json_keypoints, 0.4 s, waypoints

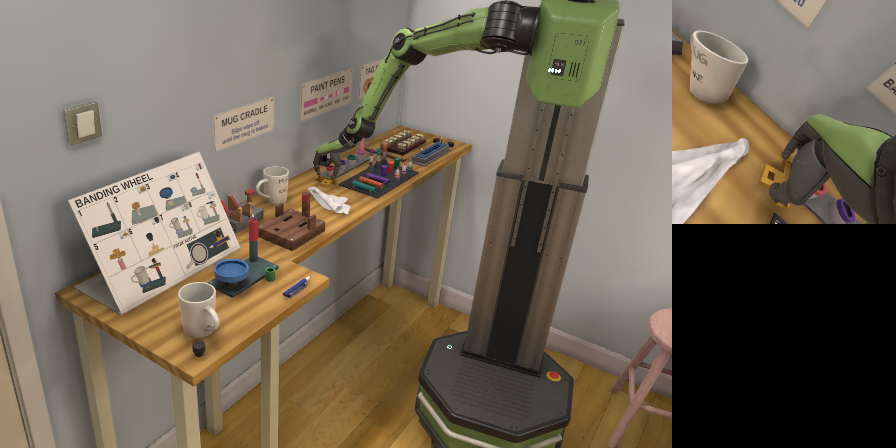R -42 -684 45, -5 -5 -100, -8 -99 6, 24, tips 15 19 124, 15 74 125, 7 43 74, -10 40 66. Base. Camera 1767 24 892, -83 -30 -47, -37 93 5
{"arm": {"points": [-36.8, -677.4, 165.1, -40.4, -661.5, 44.1, -44.2, -705.8, 46.6], "thumb": [14.9, 19.3, 124.1], "index": [15.2, 74.3, 125.5], "middle": [6.7, 43.3, 73.7], "ring": [-9.8, 40.2, 65.6]}, "base": [0.0, 0.0, 0.000]}

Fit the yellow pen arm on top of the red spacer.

{"arm": {"points": [-41.9, -684.3, 134.7, -42.2, -661.1, 14.9, -42.5, -705.4, 14.5], "thumb": [15.0, 19.3, 124.2], "index": [15.2, 74.0, 125.5], "middle": [6.7, 43.3, 73.8], "ring": [-9.8, 40.2, 65.7]}, "base": [0.1, 0.0, 0.000]}
